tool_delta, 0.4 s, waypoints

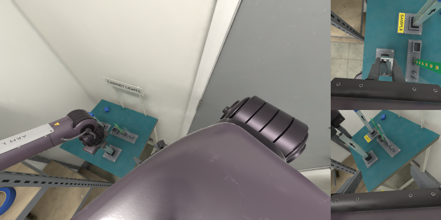R -93 611 148, -63 63 46, 74 32 59, 110. L -341 614 191, -34 93 13, 38 1 93, 23. Base. Head -39 56. Camera 793, 0 83 55, 100 0 0

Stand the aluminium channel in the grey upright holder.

R500500500 L497499507500500499478 B500500500
